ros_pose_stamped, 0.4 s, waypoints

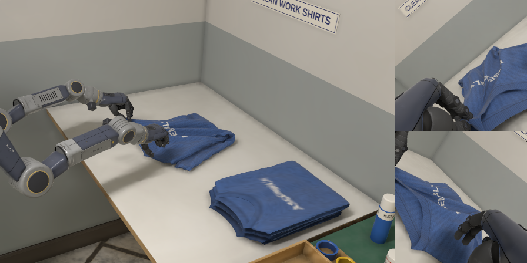R 696 -71 861, 35 14 -93, 86 35 38, 39, tips 15 20 124, 25 74 126, 5 73 125, -10 40 65, -22 40 59. L 693 151 874, 45 -6 -89, -88 12 -45, 0, tips 14 -39 125, 25 -48 125, 6 -50 126, -10 -43 56, -22 -42 51. Base. Camera 15 -1300 1692, 50 73 -47, 84 -54 7
right_pose: {position: {x: 0.6959, y: -0.0707, z: 0.8610}, orientation: {x: 0.548, y: 0.814, z: 0.158, w: 0.109}}
right_gripper: {position: 0.0389}
right_thumb: {thumb_x: 0.0146, thumb_y: 0.0196, thumb_z: 0.1239}
right_index: {index_x: 0.0247, index_y: 0.0737, index_z: 0.1257}
right_middle: {middle_x: 0.0052, middle_y: 0.0733, middle_z: 0.1253}
right_ring: {ring_x: -0.0099, ring_y: 0.0400, ring_z: 0.0653}
right_little: {little_x: -0.0218, little_y: 0.0396, little_z: 0.0586}
left_pose: {position: {x: 0.6931, y: 0.1506, z: 0.8741}, orientation: {x: -0.641, y: 0.732, z: -0.174, w: 0.153}}
left_gripper: {position: 0.0000}
left_thumb: {thumb_x: 0.0144, thumb_y: -0.0389, thumb_z: 0.1249}
left_index: {index_x: 0.0249, index_y: -0.0482, index_z: 0.1251}
left_middle: {middle_x: 0.0064, middle_y: -0.0496, middle_z: 0.1262}
left_ring: {ring_x: -0.0104, ring_y: -0.0431, ring_z: 0.0559}
left_little: {little_x: -0.0219, little_y: -0.0419, little_z: 0.0509}
base: {forward: 0.0000, left: 0.0000, turn_left: 0.000}

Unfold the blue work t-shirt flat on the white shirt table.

right_pose: {position: {x: 0.7059, y: -0.0760, z: 0.8372}, orientation: {x: 0.531, y: 0.826, z: 0.158, w: 0.104}}
right_gripper: {position: 0.0382}
right_thumb: {thumb_x: 0.0147, thumb_y: 0.0199, thumb_z: 0.1242}
right_index: {index_x: 0.0242, index_y: 0.0736, index_z: 0.1257}
right_middle: {middle_x: 0.0062, middle_y: 0.0736, middle_z: 0.1255}
right_ring: {ring_x: -0.0099, ring_y: 0.0399, ring_z: 0.0658}
right_little: {little_x: -0.0216, little_y: 0.0396, little_z: 0.0588}
left_pose: {position: {x: 0.6930, y: 0.1508, z: 0.8741}, orientation: {x: -0.641, y: 0.732, z: -0.174, w: 0.153}}
left_thumb: {thumb_x: 0.0206, thumb_y: -0.0793, thumb_z: 0.1016}
left_index: {index_x: 0.0166, index_y: -0.0292, index_z: 0.1151}
left_middle: {middle_x: 0.0034, middle_y: -0.0300, middle_z: 0.1129}
left_ring: {ring_x: -0.0105, ring_y: -0.0434, ring_z: 0.0558}
left_little: {little_x: -0.0214, little_y: -0.0418, little_z: 0.0510}
